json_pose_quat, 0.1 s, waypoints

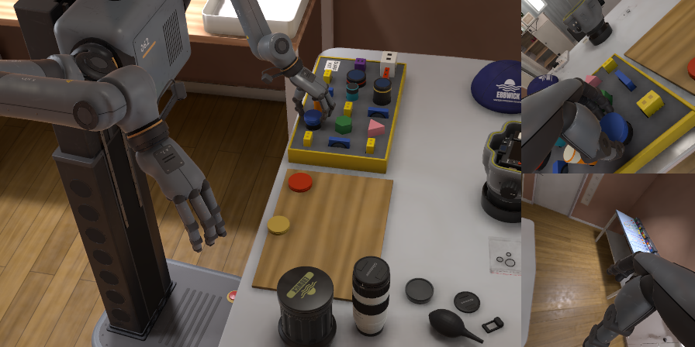R 421 -477 600, -1 0 -100, 87 -50 -1, 96, tips 17 -13 122, 29 106 123, 6 107 125, -18 107 121. L 325 398 90, 0 0 -100, -100 0 0, 46, tips 17 -15 124, 26 -77 125, 6 -77 125, -13 -40 67. Base. Camera 895 -1243 1517, -30 66 -69, 93 35 -7
{"right": {"position": [0.421, -0.477, 0.600], "rotation": [0.002, -0.865, -0.501, 0.003], "gripper": 0.096, "thumb": [0.017, -0.013, 0.122], "index": [0.029, 0.106, 0.123], "middle": [0.006, 0.107, 0.125], "ring": [-0.018, 0.107, 0.121]}, "left": {"position": [0.325, 0.398, 0.090], "rotation": [0.002, 0.707, -0.708, -0.001], "gripper": 0.046, "thumb": [0.017, -0.015, 0.124], "index": [0.026, -0.077, 0.125], "middle": [0.006, -0.077, 0.125], "ring": [-0.013, -0.040, 0.067]}, "base": [0.000, 0.000, 0.000]}

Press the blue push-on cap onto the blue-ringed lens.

{"right": {"position": [0.420, -0.477, 0.600], "rotation": [0.001, -0.865, -0.501, 0.002]}, "left": {"rotation": [0.004, 0.704, -0.710, 0.002], "gripper": 0.027, "thumb": [0.020, -0.050, 0.114], "index": [0.025, -0.060, 0.122], "middle": [0.006, -0.061, 0.120], "ring": [-0.013, -0.040, 0.064]}}
